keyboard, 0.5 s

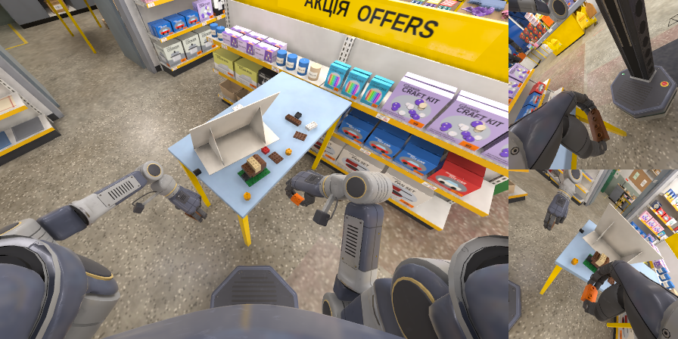R 131 542 244, -1 100 -1, -70 0 71, 27, tips 15 27 125, 24 68 125, 6 69 125, -10 43 56, -22 42 51. L -249 702 250, 0 100 -1, -91 0 42, 59, tips 14 -9 124, 24 -82 125, 6 -83 125, -10 -43 56, -22 -42 51. Base. Head 0 56. Camera 1512, -1 84 55, 100 1 0

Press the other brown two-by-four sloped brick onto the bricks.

R> a5 r2 s4 x15 L> a3 s3 l1 x15 thumb 1 0 0 B -1 -30 2.2
